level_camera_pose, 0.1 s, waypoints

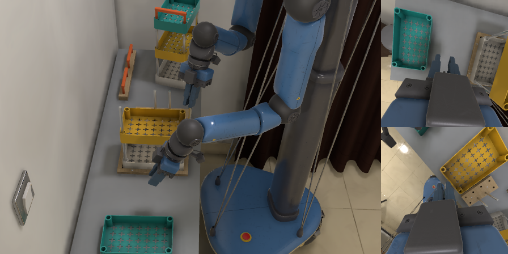R 26 985 1122, -18 94 -29, -85 0 52, 9. L -77 1111 915, -46 89 0, 1 0 100, 22. Base. Camera 1264, 2 70 72, 100 -3 0
R506746530482594471415500552009 L481778479454589500501500600022 B500500500

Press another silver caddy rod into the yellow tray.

R502743522482594471415500552000 L481778479455589501501500600022
